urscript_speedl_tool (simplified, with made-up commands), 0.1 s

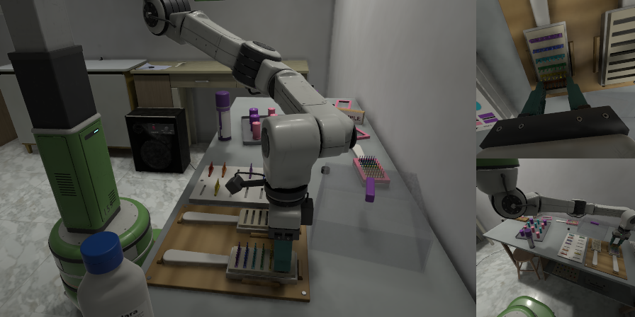R 67 418 446, 0 100 0, 15 0 99, 42. Base. Camera 1314, -1 45 89, 100 3 0

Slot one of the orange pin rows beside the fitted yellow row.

speedl(in_tool([0.000, 0.000, 0.000, 0.00, 0.00, 0.00]), a=5)
rq_move(109)
set_base([0.000, 0.000, 0.00])
